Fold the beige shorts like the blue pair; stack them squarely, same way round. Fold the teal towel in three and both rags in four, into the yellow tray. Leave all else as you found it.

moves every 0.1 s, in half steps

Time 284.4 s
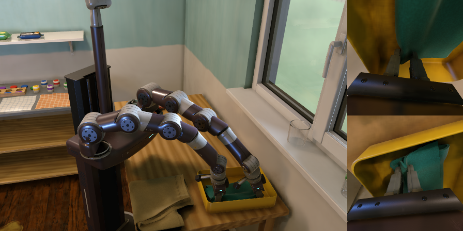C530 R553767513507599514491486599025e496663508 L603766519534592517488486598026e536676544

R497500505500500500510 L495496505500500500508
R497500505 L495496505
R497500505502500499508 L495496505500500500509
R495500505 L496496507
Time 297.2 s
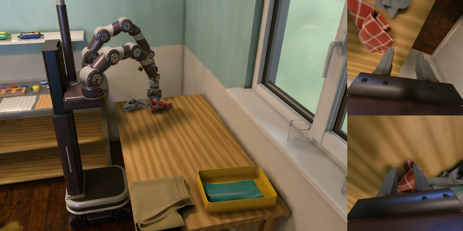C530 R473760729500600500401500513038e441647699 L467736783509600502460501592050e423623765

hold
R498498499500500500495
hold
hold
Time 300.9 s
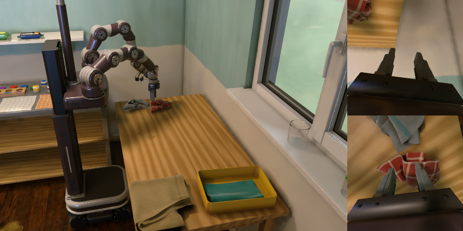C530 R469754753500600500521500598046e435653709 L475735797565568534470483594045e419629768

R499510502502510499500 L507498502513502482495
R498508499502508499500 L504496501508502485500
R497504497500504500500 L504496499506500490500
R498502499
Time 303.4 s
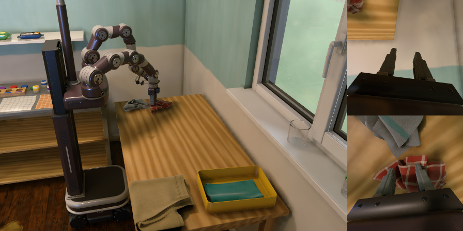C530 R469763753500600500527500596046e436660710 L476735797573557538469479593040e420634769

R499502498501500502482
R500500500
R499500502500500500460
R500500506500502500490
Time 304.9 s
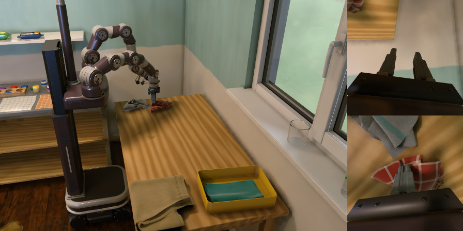C530 R470762755501600501527499596002e436662711 L476735797573557538469479593040e420634769

R501470496503502497500
R502460493503502497500
R506452492505502496500
R507450490505502496500
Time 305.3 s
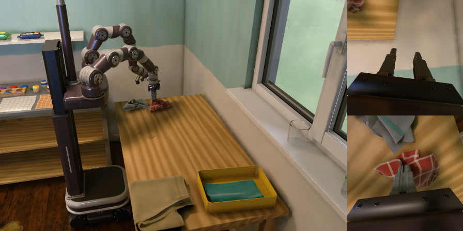C530 R471754754503600505529495596002e435653709 L476735797573557538469479593040e420634769

R511448488505504495500
R513450486507506494500
R514450484507506494500
R515452481507506494500
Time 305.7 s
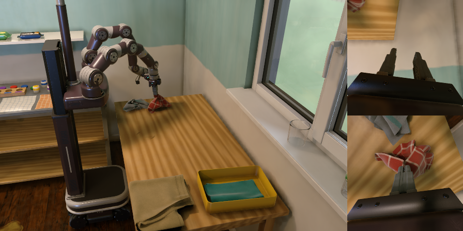C530 R474743751508599509532489594002e434642705 L476735797573557538469479593040e420634769

R517454479507506494500
R520452476506504492500
R522454475506504492500
R521456473507506494500
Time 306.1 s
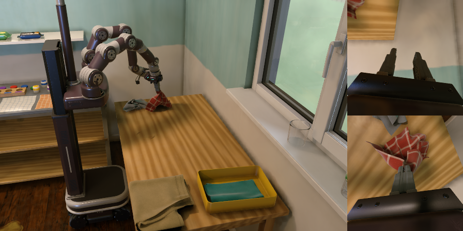C530 R478734747513598514534483592002e434633699 L476735797573557538469479593040e420634769

R521460473505506495500
R520466476505504495500
R515474479503504497500
R508482485501502498500
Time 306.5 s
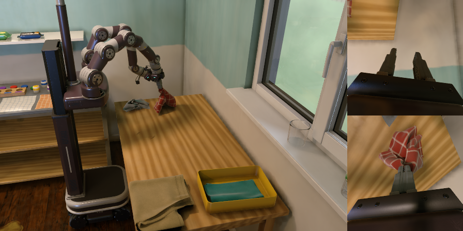C530 R483727742517597517537478590002e434627694 L476735797573557538469479593040e420634769

R504490491
R501496496
hold
hold
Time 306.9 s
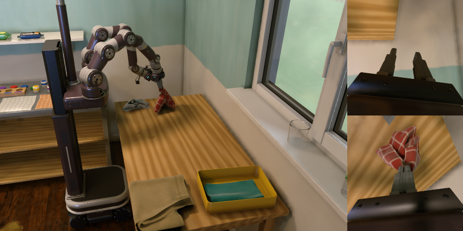C530 R484726741518597516537478590002e434626694 L476735797573557538469479593040e420634769

R499498498502500499500
hold
hold
hold
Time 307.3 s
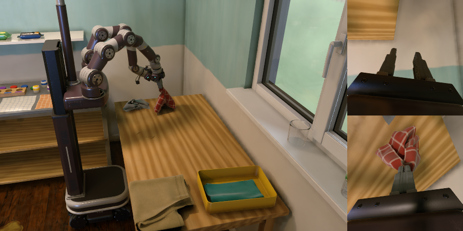C530 R484726741518597517536477590002e434626693 L476735797573557538469479593040e420634769

hold
hold
hold
hold
hold
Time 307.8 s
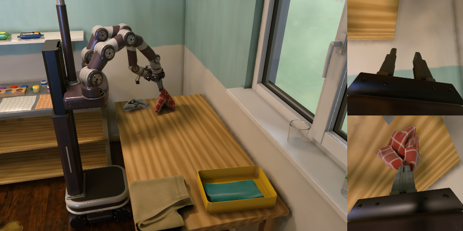C530 R484726741518597517536477590002e434626693 L476735797573557538469479593040e420634769

hold
hold
hold
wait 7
R502494499502502499500 L495496489503504497500
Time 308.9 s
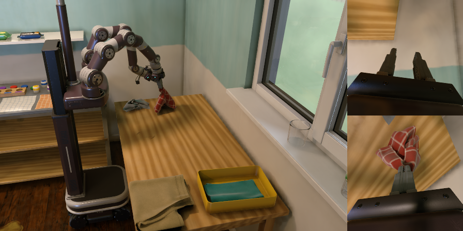C530 R484726741518597517537477590002e434626693 L476735797573557538469479593040e420634769

R508488500504504499500 L492496477507506494500
R515482502507506496500 L486496465510508491500
R520478505509510493500 L483496453514512490503
R524474504510512493500 L482494443517516487500
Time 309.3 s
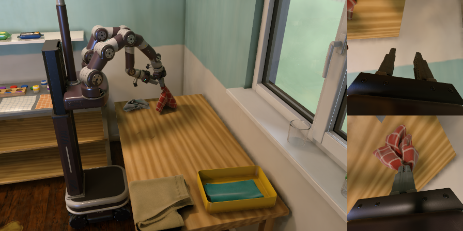C530 R488722742522595521541472587002e434625692 L473734789579549536474473593043e421637766

R526472505510512493500 L480494437518516484495
R526474505510512493500 L484494436520516482500
R524476506512512492500 L489496439520518484500
R523478506512510492500 L498496440523516485500
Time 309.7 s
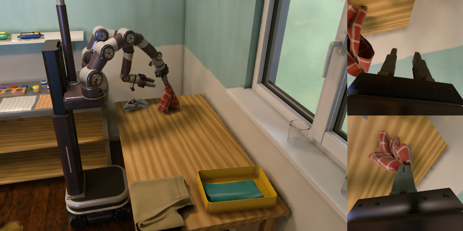C530 R493717744529592527547462580002e434623691 L470734776588535532482462591038e423644760

R520480505511510495500 L502496441525514487500
R520480503509510495500 L504498443526512489500
R520482503509510495500 L506498446528510488500
R518482503509510495500 L508496446530508489500
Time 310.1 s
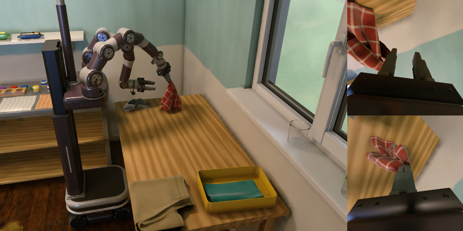C530 R498714745534589531551455574002e434622690 L472734764593520530485445582038e427653749

R516484504508510498500 L506498446530506489503
R516484504507508496500 L506498448530506489500
R513486502509508495500 L509498450528508490500
R511488503509508495500 L507500452527508492495
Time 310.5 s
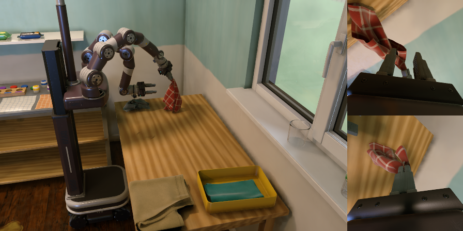C530 R502711746538586534554450567002e435622689 L474734753596507529484430569041e428661737

R509490502508508498500 L505500459523506493500
R504494501506506498500 L504498472517504493500
R502496501 L503498480511502495500
L499498490506502498500
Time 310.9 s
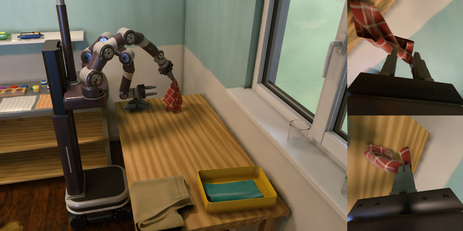C530 R503710747540585535556447564002e435622689 L475734748596500527483423561036e428666731

hold
hold
hold
hold
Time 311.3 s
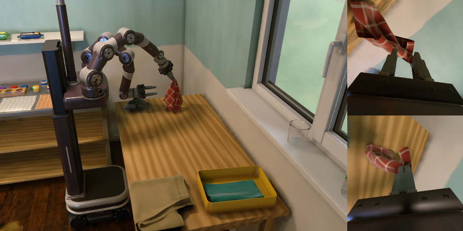C530 R503710747540585535556447564002e435622689 L474734748597500526484422561036e428666731

L500500500
R498498501
hold
hold
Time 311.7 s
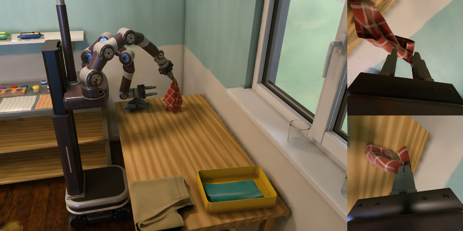C530 R503710747540585535556447564002e435622689 L475734748597500526484422561036e428666731

hold
hold
hold
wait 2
L501496504506502498500
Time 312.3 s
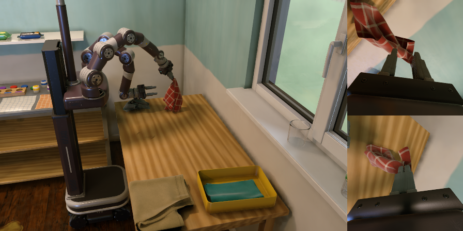C530 R503710747540585535556447564002e435622689 L475734748597500526484422561036e428666731

L505494509510502499500
L510492514516504498500
L515488517520508496500
L520486519524510497500
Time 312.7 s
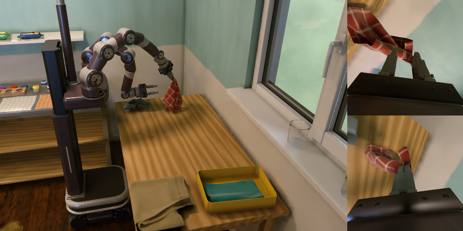C530 R503710747540585535556447564002e435622689 L478732751598495522485415551036e429667737

L524486520529510498500
L528488517530510498500
L531488514530510496500
L532490512528510496500
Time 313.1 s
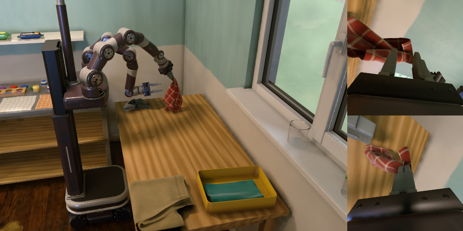C530 R503710747540585535556447564002e435622689 L485730755599489513485406532036e430668747

L534492509528512496503
L537494506528512496500
L538494502527512494496
L541494499526514490500
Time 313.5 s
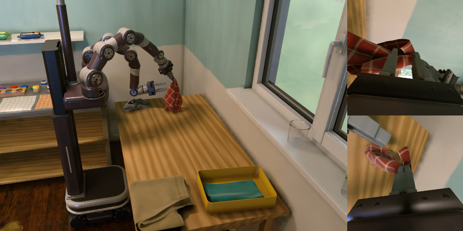C530 R503710747540585535556447564002e435622689 L493729756599483501483402513034e431670754

L545494496524514489500
L546494493519512493500
L545494491513508494500
L540492493
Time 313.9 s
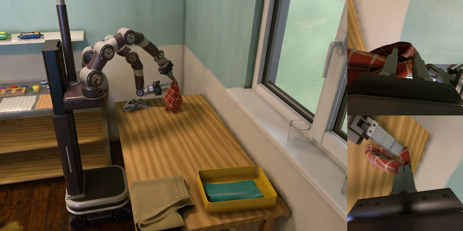C530 R503710747540585535556447564002e435622689 L504728755597477491477403502034e432674757

L534490495502502499500
L526490495
L517492495
L509494495
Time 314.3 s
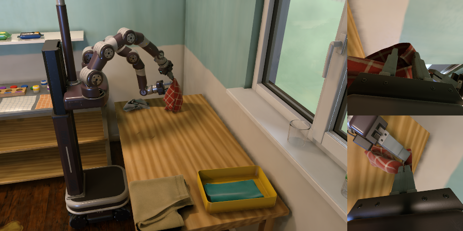C530 R503710747540585535556447564002e435622689 L509726755597477491477403502034e433674756

hold
hold
hold
hold
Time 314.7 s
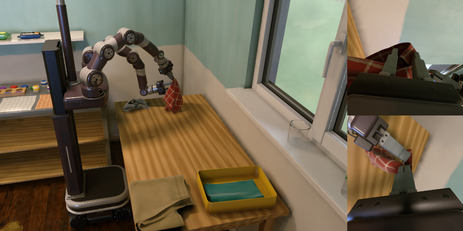C530 R503710747540585535556447564002e435622689 L509726755597477491477403502034e433674756

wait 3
L498494499500500500496
L498492499500500500493
L498492499
L498492499500500500497
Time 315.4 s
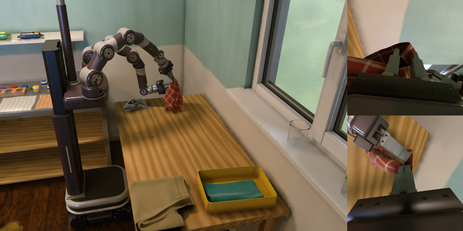C530 R503710747540585535556447564002e435622689 L509726755597477491477403502027e433673756

L498492499
L498492499500500500496
L498490499
L498490499500500500496
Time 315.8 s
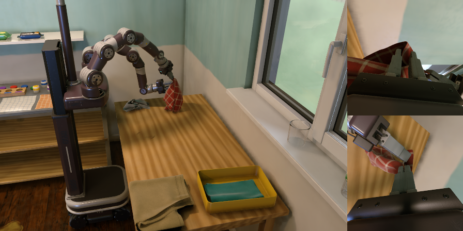C530 R503710747540585535556447564002e435622689 L509724755597477491477403502020e433671756

L498492499
L499492498500500500496
L499492498
L499490498500500500496
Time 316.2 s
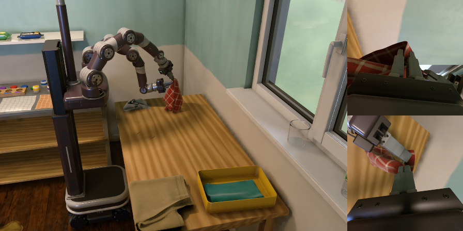C530 R503710747540585535556447564002e435622689 L509723755597478491478403502012e433670756

L499490498
L499492498502500499495
L499492498
L498492499
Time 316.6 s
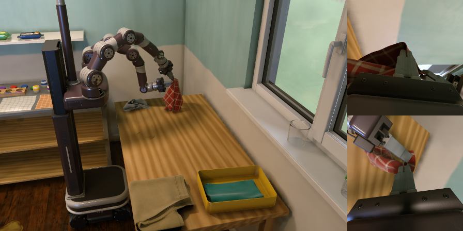C530 R503710747540585535556447564002e435622689 L509721755597478491478403501002e433669756

L498494499
hold
hold
hold
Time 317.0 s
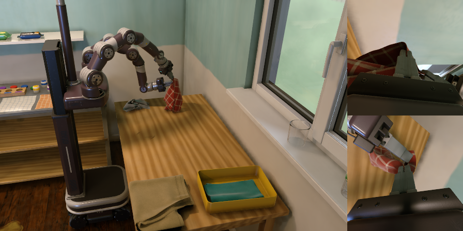C530 R503710747540585535556447564002e435622689 L509721755597478491478403501002e433668756

hold
hold
hold
hold
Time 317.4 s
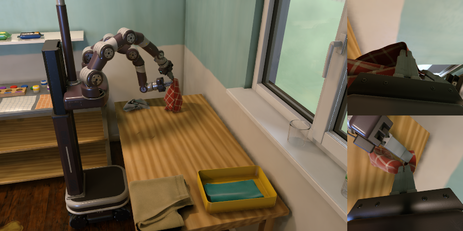C530 R503710747540585535556447564002e435622689 L509721755597478491478403501002e433668756

hold
hold
R501502487499500498500 L498492499499500504500
R504506476498496494500 L498486499498498509500
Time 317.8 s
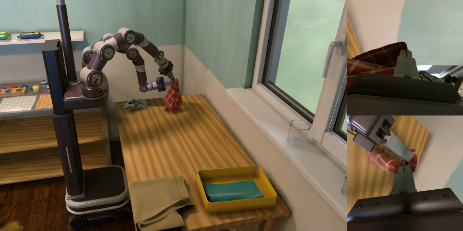C530 R503711746541584535555447564002e435622688 L509720755598480491480402502002e433667756

R505510465496492493500 L497478497501498516500
R506512455495490489515 L496470495502498520500
R508510448496488485509 L498460492501496527500
R508508446495486481520 L501456489502496529500
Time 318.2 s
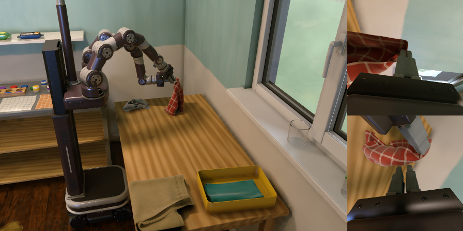C530 R505713736545582536544444571011e435621684 L509713754600496494496400501002e431652754

R504502447493486477500 L505454482502496529500
R501500452495486474516 L508456477501498525500
R501504452492484473500 L506460477501498518500
R501508454489484474500 L502466479502500514500
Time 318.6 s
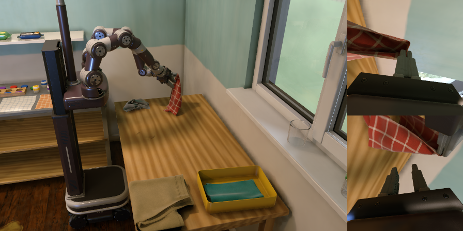C530 R505714726556574537524442578032e431622678 L510705750599513496513401500002e426635749

R501510458487484477500 L505468480501502512500
R501512460487484475500 L505472482501502510500
R500514463487486475500 L503474482501500510500
R500514463486486473503 L501474483501500510500
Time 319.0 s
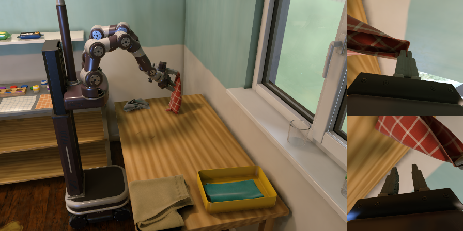C530 R506717718565566538504448585032e430623675 L511699746598521495521402499002e422627746

R496514464486486473500 L501476483501502510500
R494516464487486475500 L503476482499502511500
R496518464487486475500 L505474480499502511500
R496520464487486475500 L505474480501500510500
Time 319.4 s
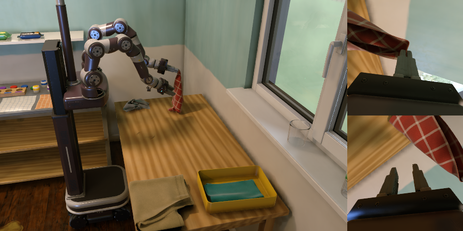C530 R505721711573556539484458589035e432627672 L512694742596528494528404499002e419621744

R493520460486486473500 L504474478501502510500
R491522461487486470504 L505470474501504510500
R489526460489488470500 L505468474503504510500
R488528458490488472497 L506468471502504508500
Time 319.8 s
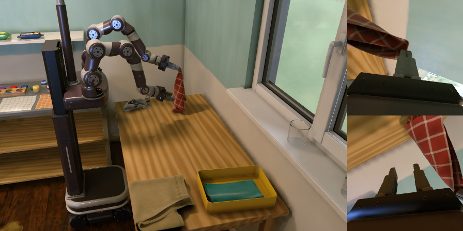C530 R503727702579544543467471590037e435635669 L514688736593535492535406497002e415615741

R486532458490488472500 L508468469500504508500
R484536457491490469500 L509468466501504510500
R480540458491490469500 L511468466501504510500
R477542457489488470500 L511468466500504508500
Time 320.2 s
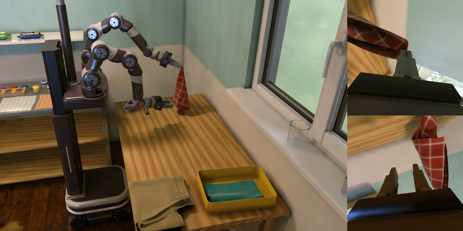C530 R501734694583531547456484588036e439648663 L516682730591541490541409496002e413611739

R478540460490490474500 L509468466500504508500
R480536466493492477500e480570460 L508472469500502508500e496492495
R484528473495492483500e480556466 L506478476500502506500e502490491
R486516481496494487500e502536479 L502484485e503492495
